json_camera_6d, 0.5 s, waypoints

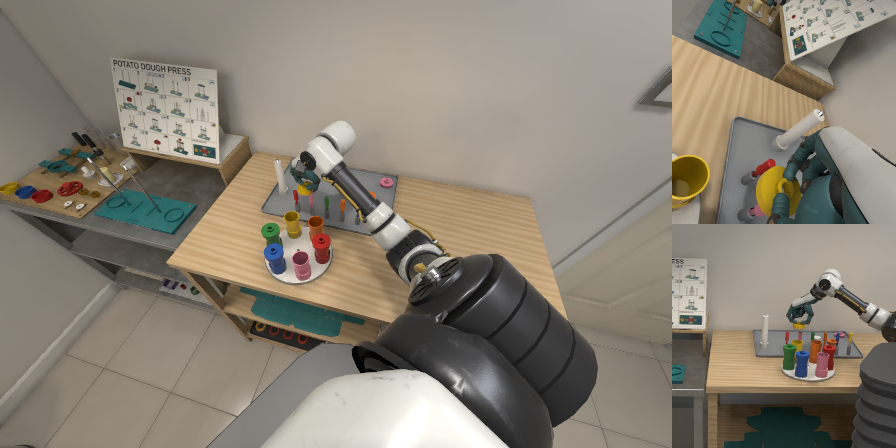R -90 -110 762, -1 63 77, -77 -50 40, 6, tips 18 32 106, 18 62 108, 7 45 63, -10 42 56, -22 41 51. Base. Head -44 50. Camera 648, 1 -64 -77
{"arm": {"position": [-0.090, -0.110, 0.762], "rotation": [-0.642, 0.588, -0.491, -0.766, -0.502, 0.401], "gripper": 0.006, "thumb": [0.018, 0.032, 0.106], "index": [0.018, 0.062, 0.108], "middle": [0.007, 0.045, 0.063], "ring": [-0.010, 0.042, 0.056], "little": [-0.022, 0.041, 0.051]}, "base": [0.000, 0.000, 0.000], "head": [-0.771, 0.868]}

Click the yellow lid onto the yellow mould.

{"arm": {"position": [-0.128, -0.044, 0.723], "rotation": [-0.521, 0.653, -0.549, -0.854, -0.406, 0.326], "gripper": 0.000, "thumb": [0.017, 0.036, 0.104], "index": [0.019, 0.056, 0.105], "middle": [0.007, 0.044, 0.063], "ring": [-0.011, 0.042, 0.056], "little": [-0.021, 0.041, 0.052]}, "base": [0.000, 0.000, 0.000], "head": [-0.770, 0.867]}
